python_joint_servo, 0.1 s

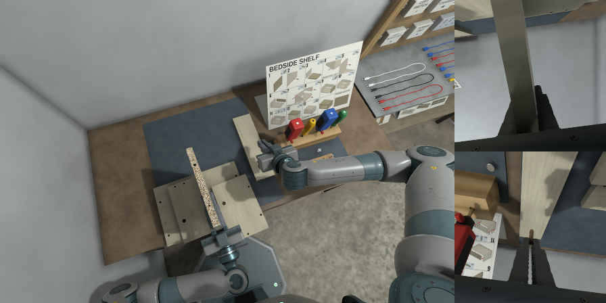R joints 42 53 -84 128 2 -75 86, 551 -247 990, 71 0 -70, 0 100 0, 6. L joints 16 17 -96 115 102 101 -96, 407 13 1048, 100 5 1, -5 100 0, 18. Torso joints 929. Base. Camera 275 -9 1810, 33 -11 -94, -32 -95 0
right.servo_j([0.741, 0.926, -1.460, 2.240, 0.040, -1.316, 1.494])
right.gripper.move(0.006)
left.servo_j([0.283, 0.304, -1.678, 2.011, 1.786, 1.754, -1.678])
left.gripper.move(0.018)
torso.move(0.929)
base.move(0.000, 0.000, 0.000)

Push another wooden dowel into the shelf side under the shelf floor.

right.servo_j([0.741, 0.926, -1.460, 2.240, 0.040, -1.315, 1.494])
right.gripper.move(0.000)
left.servo_j([0.272, 0.288, -1.682, 2.005, 1.783, 1.754, -1.677])
left.gripper.move(0.000)
base.move(0.006, 0.005, 0.000)
